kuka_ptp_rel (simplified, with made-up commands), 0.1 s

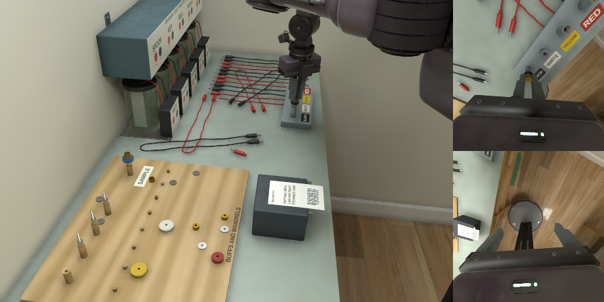R joints 157 23 -123 137 -43 40 -156, 300 -68 323, 0 0 -100, 0 -100 0, 110. L joints 86 19 -105 67 -74 2 144, 564 113 94, 0 0 -100, 8 -100 0, 13. Torso joints 830. Base. Camera -377 631 635, 78 -25 -58, -30 -95 1

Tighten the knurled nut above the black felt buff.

L: GRIP(0.1)
